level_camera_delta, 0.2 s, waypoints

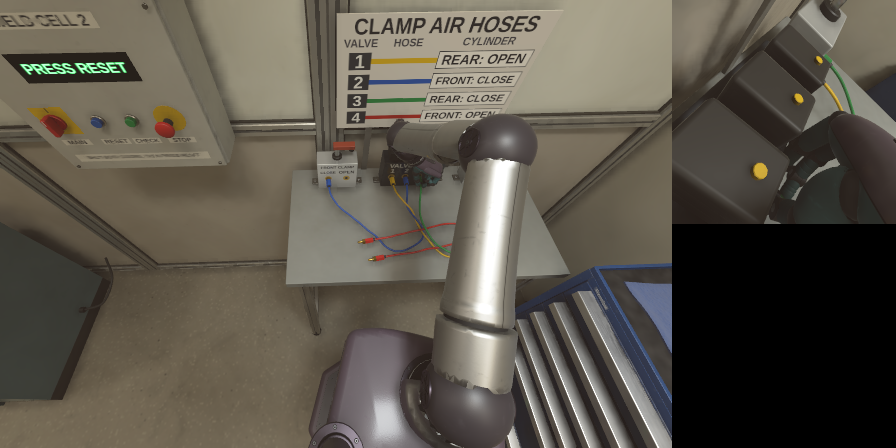R 281 704 610, 0 100 -1, 99 0 11, 5, tips 13 34 124, 24 58 125, 5 51 126, -10 43 56, -22 42 51. Base. Camera 762, 0 84 54, 100 0 0

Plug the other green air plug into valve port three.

R498498518502500500495t504519494i498492497m501491495r500500500l500500500 B500500500
